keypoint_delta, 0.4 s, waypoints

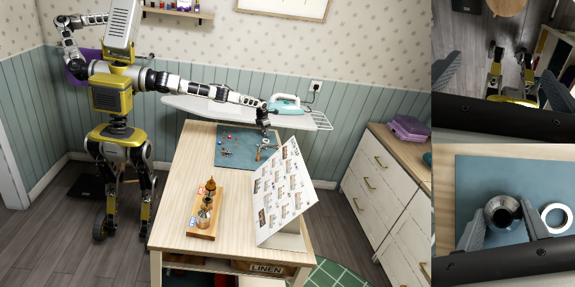R 407 820 1487, 35 93 9, 25 0 -97, 47. L -528 494 1707, 0 100 0, 99 0 -13, 110. Base. Camera 852, 6 53 84, 99 -11 0

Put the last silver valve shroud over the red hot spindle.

R490473487496501498501501514 B500500500
